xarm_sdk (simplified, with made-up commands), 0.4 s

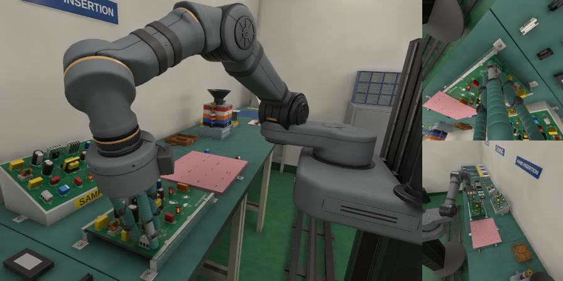R 398 355 52, 0 -28 -96, 2 96 -28, 32. Base. Camera 152 669 353, 36 -89 -28, -92 -39 5
arm.set_servo_cartesian([398.2, 355.1, 51.6, -163.5, 0.4, 178.8])
arm.set_gripper_position(210)
base.move(0.0, 0.0, 0.0)

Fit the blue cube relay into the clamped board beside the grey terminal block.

arm.set_servo_cartesian([398.2, 355.1, 55.0, -163.5, 0.3, 178.8])
arm.set_gripper_position(283)
base.move(0.0, -0.1, 0.0)
